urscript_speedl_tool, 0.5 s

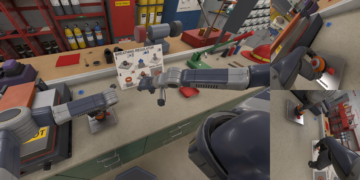R 65 466 420, 11 91 41, -96 -1 28, 33, tips 15 13 125, 15 80 125, 6 43 74, -10 40 66, -21 39 60. L -218 568 328, 0 100 0, 98 0 -21, 57, tips 16 -10 125, 25 -82 126, 6 -82 126, -10 -43 56, -22 -42 51. Base. Head -22 47. Camera 653, 0 73 68, 100 0 0

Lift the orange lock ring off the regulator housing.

speedl(in_tool([0.000, 0.000, 0.001, 0.00, 0.00, 0.00]), a=5) # right
rq_move(167) # right
set_thumb([0.000, 0.000, 0.000]) # right
set_index([0.000, 0.000, 0.000]) # right
set_middle([0.000, 0.000, 0.000]) # right
set_ring([0.000, 0.000, 0.000]) # right
set_little([0.000, 0.000, 0.000]) # right
speedl(in_tool([0.000, -0.002, 0.000, 0.00, -0.01, 1.55]), a=5) # left
rq_move(76) # left
set_thumb([0.001, 0.005, 0.000]) # left
set_index([-0.001, -0.012, 0.000]) # left
set_middle([0.000, -0.011, 0.000]) # left
set_ring([0.001, 0.005, 0.017]) # left
set_little([-0.002, 0.003, 0.009]) # left
set_base([0.000, 0.000, 0.000])
set_head([0.00, 0.00])
